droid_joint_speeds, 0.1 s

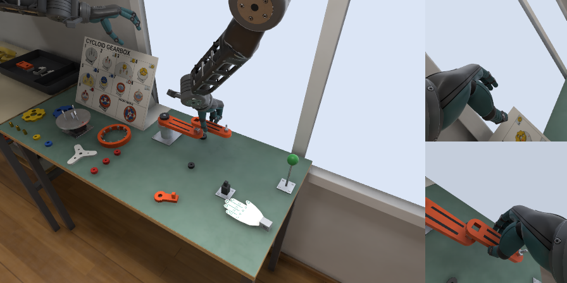R joints 28 51 -105 93 -29 -46 119, 293 -264 942, 0 0 -100, 100 4 0, 33, tips 15 23 124, 23 72 125, 6 71 125, -10 42 56. L joints -32 40 -29 123 -40 -10 56, 327 98 1172, 45 -31 -84, -69 47 -55, 65, tips 15 -7 125, 21 -86 126, 4 -87 125, -12 -88 122. Torso joints 753. Base. Camera -359 -709 1555, 63 42 -66, 55 -83 0

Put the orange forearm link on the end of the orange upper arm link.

[-0.08, -0.02, 0.03, -0.06, -0.21, 0.02, 0.17, 0.80, 0.000, 0.000, 0.000, 0.000, 0.000, 0.000, 0.000, 0.000, 0.000, 0.000, 0.000, 0.000, 0.00, 0.00, 0.00, 0.00, 0.00, 0.00, 0.00, 0.33, 0.000, 0.000, 0.000, 0.000, 0.000, 0.000, 0.000, 0.000, 0.000, 0.000, 0.000, 0.000, -0.001, 0.000, 0.000, 0.00]
